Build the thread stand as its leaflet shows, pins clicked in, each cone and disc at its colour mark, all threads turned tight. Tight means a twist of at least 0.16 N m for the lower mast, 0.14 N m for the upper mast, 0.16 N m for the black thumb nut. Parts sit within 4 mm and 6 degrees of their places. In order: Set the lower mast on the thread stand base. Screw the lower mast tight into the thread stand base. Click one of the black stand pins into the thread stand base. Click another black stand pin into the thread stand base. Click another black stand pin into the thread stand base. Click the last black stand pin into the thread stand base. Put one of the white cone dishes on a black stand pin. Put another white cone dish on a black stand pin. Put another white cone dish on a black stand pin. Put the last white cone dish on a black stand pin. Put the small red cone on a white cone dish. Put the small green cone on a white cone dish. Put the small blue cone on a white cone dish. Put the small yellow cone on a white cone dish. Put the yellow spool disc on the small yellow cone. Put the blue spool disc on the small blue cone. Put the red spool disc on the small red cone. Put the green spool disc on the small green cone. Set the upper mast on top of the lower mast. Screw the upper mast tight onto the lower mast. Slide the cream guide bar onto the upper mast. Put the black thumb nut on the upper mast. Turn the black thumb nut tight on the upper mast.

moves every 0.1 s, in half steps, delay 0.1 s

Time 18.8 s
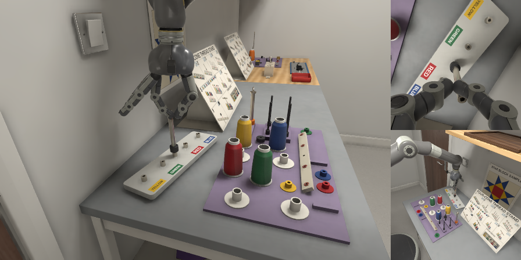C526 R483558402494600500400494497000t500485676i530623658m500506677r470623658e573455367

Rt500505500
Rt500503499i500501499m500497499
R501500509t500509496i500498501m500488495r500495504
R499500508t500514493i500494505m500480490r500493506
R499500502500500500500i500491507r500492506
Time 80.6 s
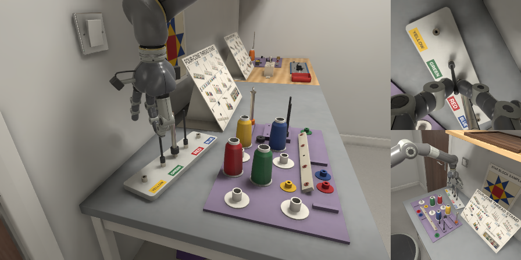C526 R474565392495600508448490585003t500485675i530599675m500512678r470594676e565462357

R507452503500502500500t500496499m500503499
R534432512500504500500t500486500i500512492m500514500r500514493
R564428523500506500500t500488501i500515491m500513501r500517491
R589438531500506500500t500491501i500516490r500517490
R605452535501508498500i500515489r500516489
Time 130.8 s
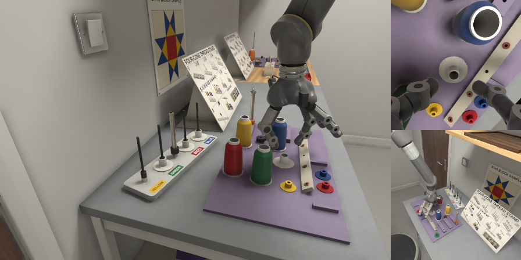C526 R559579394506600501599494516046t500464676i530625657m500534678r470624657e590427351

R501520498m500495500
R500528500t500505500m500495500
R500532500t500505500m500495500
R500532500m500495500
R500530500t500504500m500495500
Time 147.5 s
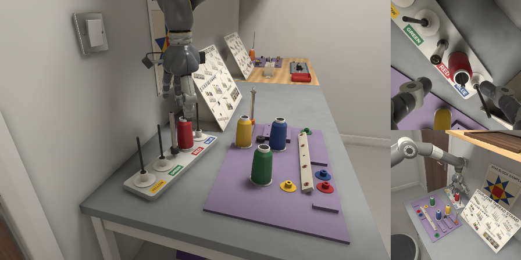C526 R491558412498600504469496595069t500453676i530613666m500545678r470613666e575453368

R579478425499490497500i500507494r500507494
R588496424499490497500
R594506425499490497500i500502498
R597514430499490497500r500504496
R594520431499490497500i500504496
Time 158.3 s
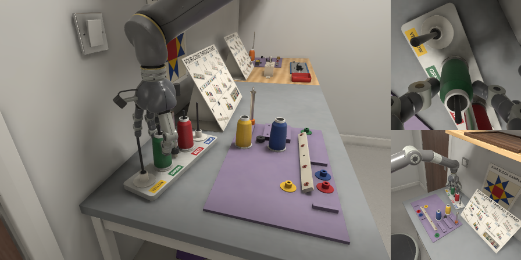C526 R474574392498600503447496585044t500465676i530594676m500533678r470595676e563471362

R511400511t500486500i500517491m500512500r500519489
R531398524500502500500t500489500i500521488m500510500r500520488
R558412533i500518488r500517488
R585438540499502497500i500513490r500512491
R602466541i500508493r500508493
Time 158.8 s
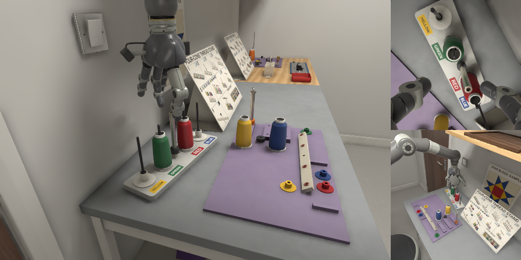C526 R483550398497600504448495585070t500452676i530619662m500546678r470618662e572453362

R612492538
R615506535r500502498
R617516532499502497500
R614520528i500501499
R615524526
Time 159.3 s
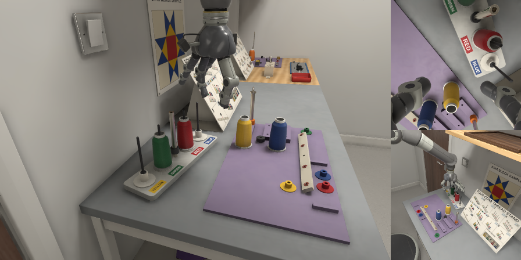C526 R514550408498600503449496586071t500452676i530624657m500546678r470625657e590433365

R615528525500502500500e557464513
R615530520e555470514
R614530517499502497500
R609532515
R601532512
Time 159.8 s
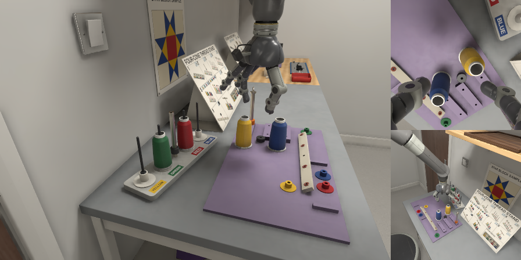C526 R546558414498600503450496587071t500452676i530625657m500546678r470625657e606424368

R579528507500502500500
R554520501
R527512498
hold
hold
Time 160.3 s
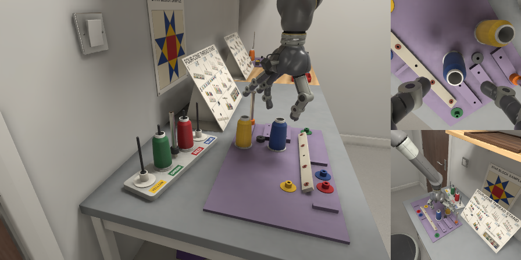C526 R561564415497600503451496587071t500452676i530625657m500546678r470625657e613421370

R500500500
R500502500t500504500m500496500
R500516500t500505500m500495500
R500534500
R500546500t500505500m500495500
R500550500t500505500m500495500
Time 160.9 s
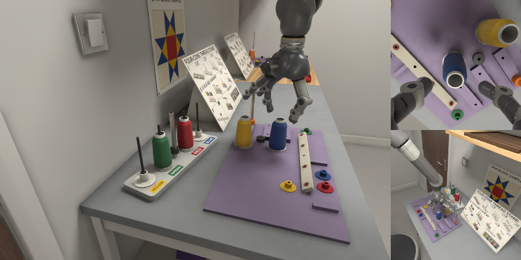C526 R561567415498600503451496587063t500455676i530625657m500542678r470625657e611423371

R500548500t500505500
R500544500t500505500m500495500
R500534500t500505500m500495500
R500522500t500505500
R500510500t500505500m500496500
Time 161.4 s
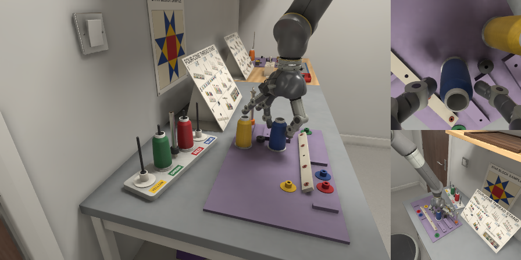C526 R561580415498600503451496587051t500462676i530625657m500536678r470625657e605429377

Rt500505500m500496500
Rt500505500m500496500
Rt500505500m500496500
Rt500502499
Rt500507498i500495504m500489497r500495504
R500496500t500512496i500493506m500481494r500493506
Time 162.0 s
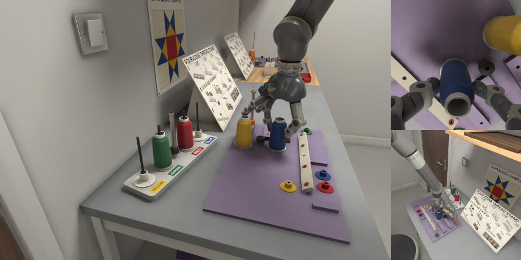C526 R561581415498600503451496587041t500467676i530625657m500532678r470625657e604430377

R502476501500498500500t500513496i500493506m500479493r500493506
R503450499500496500500t500514496i500492506m500479494r500492506
R496422500500492500500i500492506r500492506
R484402502501488498500i500492506r500492506
R459402509499484497500i500492505r500492505
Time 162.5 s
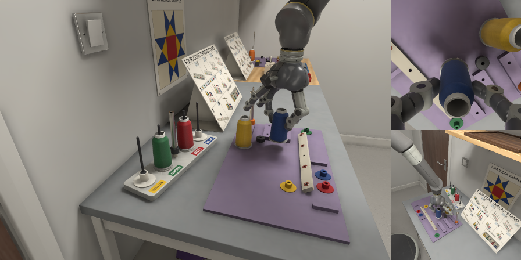C526 R561571416497600503448496585038t500468675i530614665m500530678r470614665e609424373

R432412517498482499500i500492505r500492505
R411430526498482499500i500492505r500492505
R401448528500482500500i500492505r500492505
R394462529500480500500i500491504r500492504e458538528
R392470531500480500500e452548532
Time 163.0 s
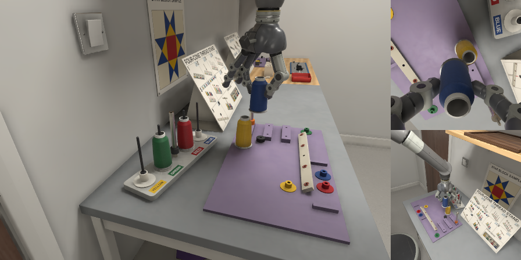C526 R542549421497600503435496576038t500468675i530603673m500530678r470603673e609423370

R390476534500482500500e444556531
R388480533500482500500i500498501r500497501
R394486531501484503500
R403492531501486503500
R423498524501490503500
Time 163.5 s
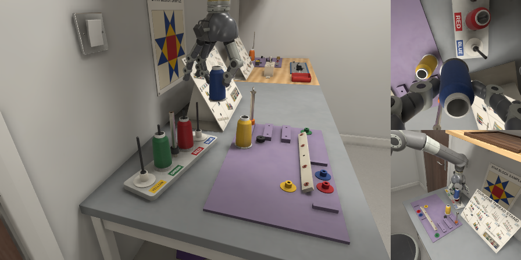C526 R512543429498600502422497563038t500468675i530596676m500530678r470596676e592440378

R443502517501494503500
R470500509
R491498505
hold
R500500500502500501500
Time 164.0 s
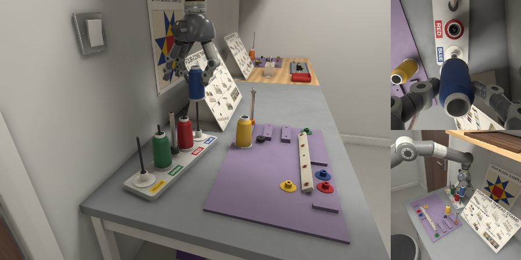C526 R499543433497600501419497559038t500468675i530595676m500530678r470595676e583453381

hold
R500512500
R502526501
R499540502
R499544502
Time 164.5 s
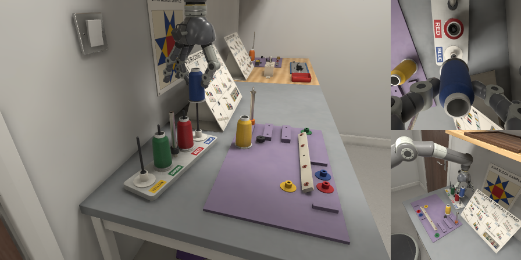C526 R500546433497600502419496559038t500468675i530595676m500530678r470595676e583453381

R500546500
R500548500
R500552500
R500552500
R500552500
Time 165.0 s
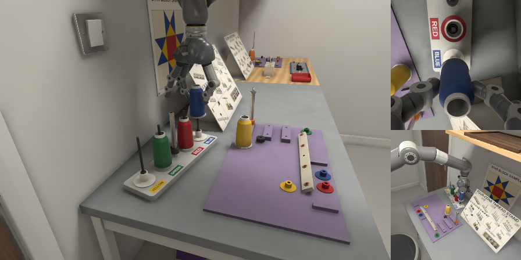C526 R499559433497600502419496559038t500468675i530595676m500530678r470595676e581458383

R500548500
R500544500
R500542500
R500536500
R500530500
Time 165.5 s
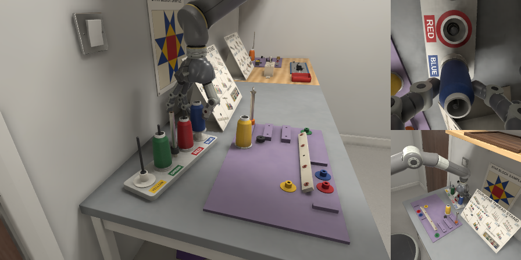C526 R499573433497600502419497559038t500468675i530595676m500530678r470595676e579465385

R500518500
R500512500
hold
hold
hold
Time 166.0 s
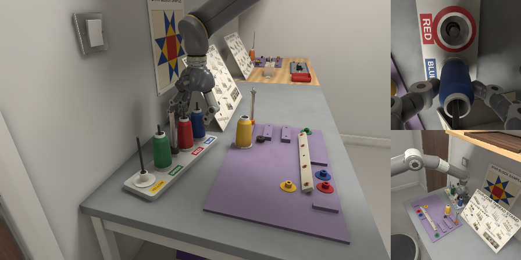C526 R499578433497600502419496559038t500468675i530595676m500530678r470595676e578468385

Rt500511497m500483495
Rt500504499m500494498
Rt500499500m500501500
R502496501t500498500m500502500
R502478501500498500500t500497500m500503500
R503454499500492500500t500496500m500503500
R508430497500480500500t500488500i500513493m500511500r500513493
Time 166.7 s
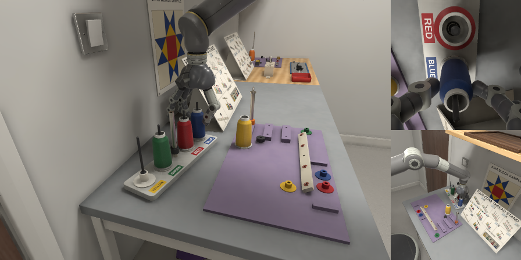C526 R499575434497600502418496557044t500465676i530595676m500533678r470595676e578466385

R518416494500468500500t500487500i500517491m500513500r500517491
R535416489500458500500t500489500i500517490r500517490e548430500
R555428482498452499500i500516489r500515490
R572450478499450497500i500514490r500513490
R582470476499450497500r500510492
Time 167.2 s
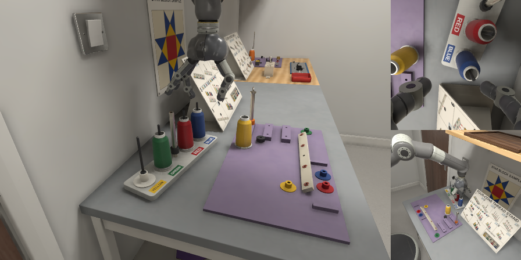C526 R509554431495600501403495524069t500453676i530616664m500546678r470616664e589449384

R585494473498450499500i500506495r500506495
R588512472498450499500
R583532474499454497500r500502498
R569544479499462497500r500501499
R545548486499472497500
